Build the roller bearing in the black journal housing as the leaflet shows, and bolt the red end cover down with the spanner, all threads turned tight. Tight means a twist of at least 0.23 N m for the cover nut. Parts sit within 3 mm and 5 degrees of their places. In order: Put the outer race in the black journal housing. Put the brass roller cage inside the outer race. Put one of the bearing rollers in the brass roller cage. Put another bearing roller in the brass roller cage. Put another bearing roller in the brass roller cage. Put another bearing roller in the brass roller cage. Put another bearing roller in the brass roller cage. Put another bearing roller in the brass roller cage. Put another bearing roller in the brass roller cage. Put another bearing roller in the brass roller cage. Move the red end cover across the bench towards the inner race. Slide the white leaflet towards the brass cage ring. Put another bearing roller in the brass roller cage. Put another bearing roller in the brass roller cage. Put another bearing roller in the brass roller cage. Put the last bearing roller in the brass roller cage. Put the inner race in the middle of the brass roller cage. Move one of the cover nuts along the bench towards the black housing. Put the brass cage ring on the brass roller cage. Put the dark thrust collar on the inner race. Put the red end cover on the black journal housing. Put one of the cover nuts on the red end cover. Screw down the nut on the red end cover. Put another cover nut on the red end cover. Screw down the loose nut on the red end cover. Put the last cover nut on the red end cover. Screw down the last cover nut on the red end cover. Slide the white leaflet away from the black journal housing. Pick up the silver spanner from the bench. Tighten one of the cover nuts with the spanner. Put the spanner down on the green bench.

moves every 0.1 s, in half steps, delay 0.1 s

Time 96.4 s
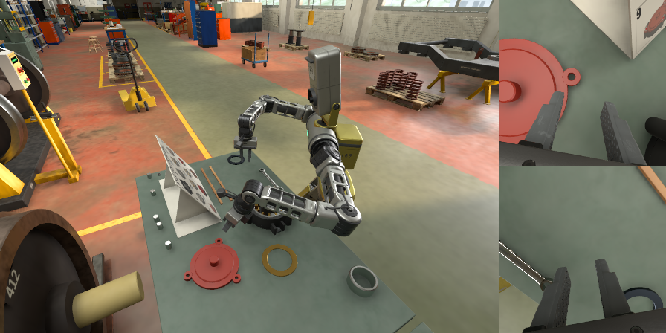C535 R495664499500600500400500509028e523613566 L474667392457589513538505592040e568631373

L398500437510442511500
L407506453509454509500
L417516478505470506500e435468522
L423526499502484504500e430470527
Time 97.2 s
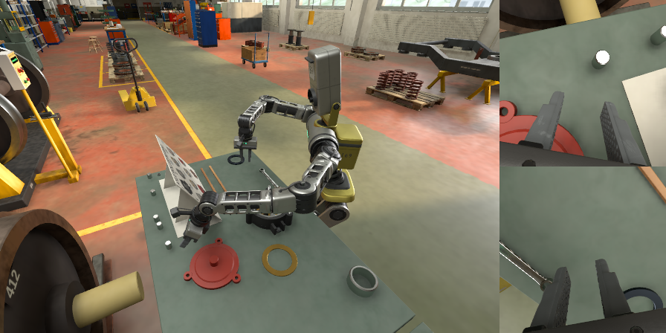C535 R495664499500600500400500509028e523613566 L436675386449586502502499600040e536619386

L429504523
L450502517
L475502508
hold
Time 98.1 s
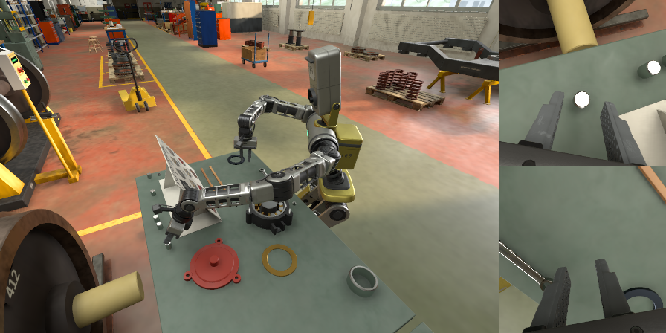C535 R495664499500600500400500509028e523613566 L423676389449586502503500600040e522621398

L478534505498500501500
L485540501
L494538501
L499526498
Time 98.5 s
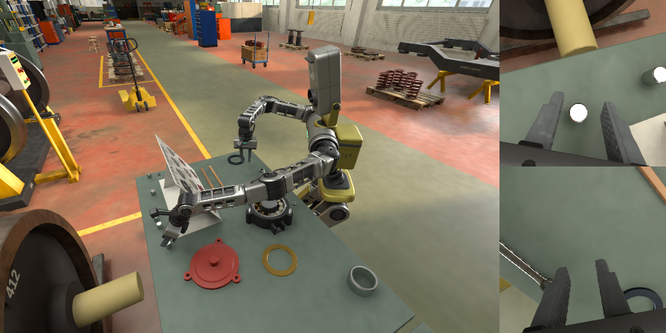C535 R495664499500600500400500509028e523613566 L420683390449586501503500600040e518626402

L500514500
hold
L500502500500500500478
hold
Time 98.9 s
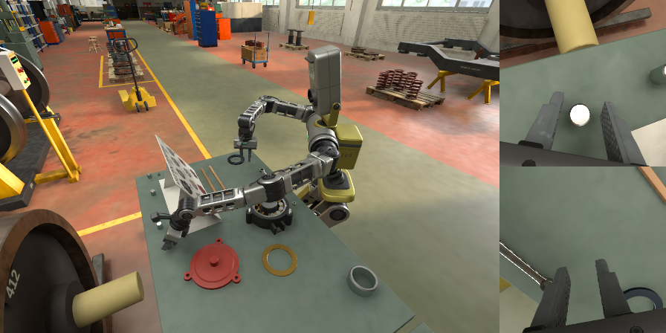C535 R495664499500600500400500509028e523613566 L420686390448586501503500600039e518627402

hold
hold
L500498500
L500488500
L500474500
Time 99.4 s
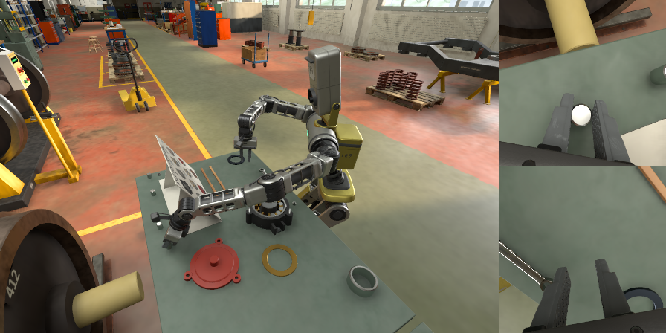C535 R495664499500600500400500509028e523613566 L420686390448586501503500600021e518627402

L501456497
L504446491
L514458475
L525476456
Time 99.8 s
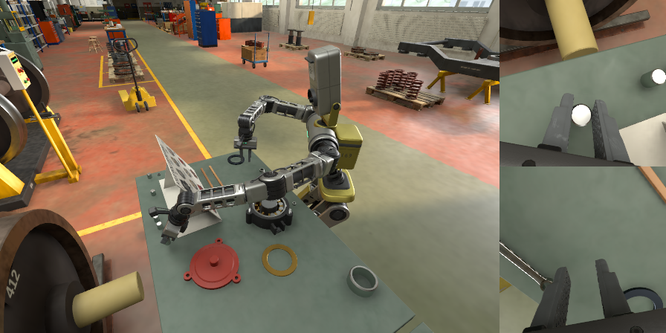C535 R495664499500600500400500509028e523613566 L420676389448586501503500600021e520623400

L527480448
L527472448
L531456446
L535446446500504500500
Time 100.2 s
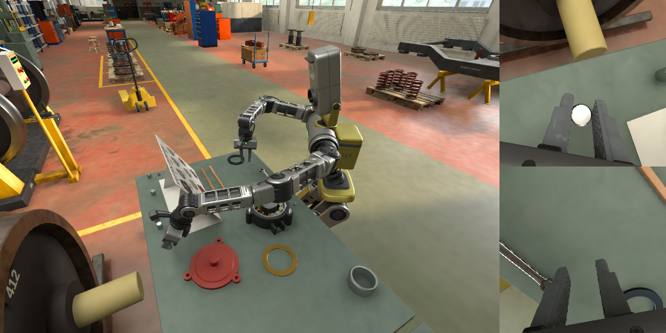C535 R495664499500600500400500509028e523613566 L427671377448586501503500600021e526620394

L547454469500514500500
L560468499500528500500
L579484531500546500500
L595496559500560500500
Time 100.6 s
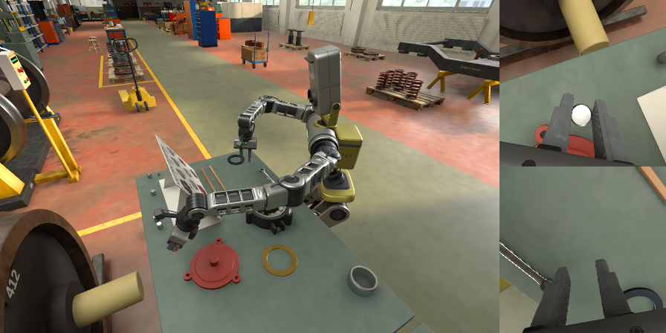C535 R495664499500600500400500509028e523613566 L438662373449585509518501598021e539619384

L607500573502568499500
L612500578502570499500
L614500579500572500500
L615500576500572500500
